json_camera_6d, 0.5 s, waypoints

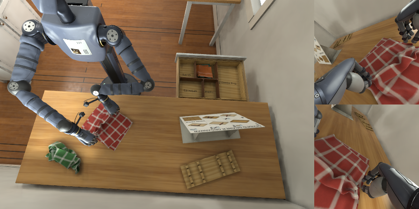R -426 223 986, 3 30 96, 81 56 -19, 7, tips 14 34 124, 23 56 127, 4 57 126, -13 59 122, -30 61 110. L -313 63 1028, -3 35 94, -68 -69 23, 0, tips 15 -36 124, 22 -48 125, 4 -47 125, -13 -47 122, -28 -49 109. Base. Camera 1202, 1 -30 -95
{"right": {"position": [-0.426, 0.223, 0.986], "rotation": [0.588, -0.778, 0.224, 0.809, 0.555, -0.194], "gripper": 0.007, "thumb": [0.014, 0.034, 0.124], "index": [0.023, 0.056, 0.127], "middle": [0.004, 0.057, 0.126], "ring": [-0.013, 0.059, 0.122], "little": [-0.030, 0.061, 0.110]}, "left": {"position": [-0.313, 0.063, 1.028], "rotation": [-0.731, 0.632, -0.258, -0.681, -0.694, 0.233], "gripper": 0.000, "thumb": [0.015, -0.036, 0.124], "index": [0.022, -0.048, 0.125], "middle": [0.004, -0.047, 0.125], "ring": [-0.013, -0.047, 0.122], "little": [-0.028, -0.049, 0.109]}, "base": [0.000, 0.000, 0.000]}

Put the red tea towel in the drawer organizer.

{"right": {"position": [-0.425, 0.213, 0.987], "rotation": [0.559, -0.802, 0.211, 0.829, 0.529, -0.183], "gripper": 0.048, "thumb": [0.014, 0.015, 0.124], "index": [0.022, 0.078, 0.126], "middle": [0.004, 0.078, 0.125], "ring": [-0.013, 0.078, 0.122], "little": [-0.028, 0.079, 0.110]}, "left": {"position": [-0.313, 0.062, 1.028], "rotation": [-0.731, 0.632, -0.258, -0.681, -0.694, 0.233], "gripper": 0.001, "thumb": [0.016, -0.052, 0.118], "index": [0.020, -0.038, 0.122], "middle": [0.004, -0.044, 0.123], "ring": [-0.013, -0.048, 0.122], "little": [-0.028, -0.049, 0.109]}, "base": [0.000, 0.000, 0.001]}
